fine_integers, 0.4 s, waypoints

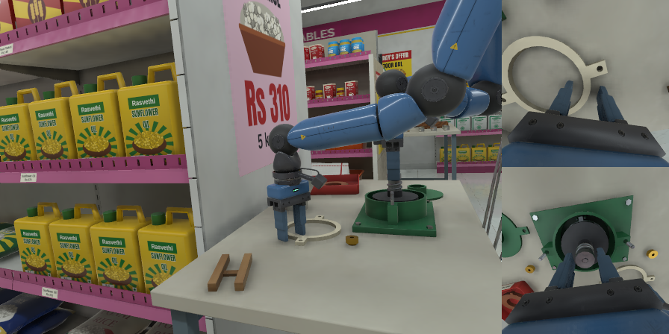R 305 -2 960, 0 0 -100, -3 100 0, 43. L 526 185 854, 0 0 -100, 48 88 0, 46. Base. Camera 246 954 1140, 43 -89 -14, -90 -42 -9
30477,-188,96002,-547,31378,40,4277,52578,18516,85410,7773,30417,-14,4644,0,0,0

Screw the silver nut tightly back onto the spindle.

30507,-195,95935,-14049,28059,-13,4277,52576,18517,85408,7773,30417,-14,4644,2,3,1
